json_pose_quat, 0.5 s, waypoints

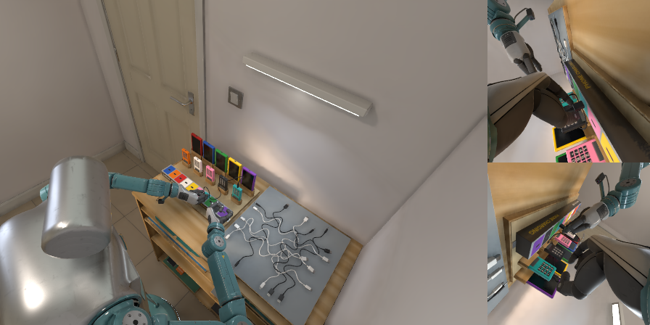R 562 24 933, 95 20 -22, -20 98 -1, 11, tips 17 28 107, 18 66 108, 7 43 74. L 542 172 877, 87 15 -47, -20 98 -5, 9, tips 14 -30 124, 15 -63 126, 7 -45 64. Base. Camera 161 -456 1843, 49 50 -71, 77 -63 9
{"right": {"position": [0.562, 0.024, 0.933], "rotation": [0.621, -0.084, 0.777, 0.060], "gripper": 0.011, "thumb": [0.017, 0.028, 0.107], "index": [0.018, 0.066, 0.108], "middle": [0.007, 0.043, 0.074]}, "left": {"position": [0.542, 0.172, 0.877], "rotation": [0.512, -0.099, 0.853, 0.029], "gripper": 0.009, "thumb": [0.014, -0.030, 0.124], "index": [0.015, -0.063, 0.126], "middle": [0.007, -0.045, 0.064]}, "base": [0.000, 0.000, 0.000]}

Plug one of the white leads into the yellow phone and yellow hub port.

{"right": {"thumb": [0.018, 0.028, 0.107], "middle": [0.007, 0.044, 0.074]}, "left": {"position": [0.540, 0.171, 0.883], "rotation": [0.514, -0.085, 0.852, 0.053], "gripper": 0.012, "thumb": [0.015, -0.027, 0.125], "index": [0.014, -0.066, 0.125], "middle": [0.006, -0.044, 0.073]}}
